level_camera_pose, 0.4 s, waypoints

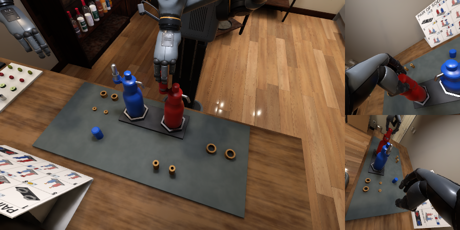R -447 397 527, 0 100 -1, 68 -1 -73, 30, tips 17 24 124, 26 70 124, 6 70 125, -13 40 67. L -17 402 426, 1 100 0, 8 0 100, 24, tips 17 -25 123, 25 -65 125, 6 -67 124, -13 -41 58. Base. Camera 704, 3 83 55, 100 -4 0
R388599382500600499568499427030t500500500i500500500m500500500r500500500 L496600356501600500508500600024t500500500i500500500m500500500r500500500 B500500500

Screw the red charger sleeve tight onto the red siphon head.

L496601357500600500577500564010t502476493i499514496m500512496r500499498
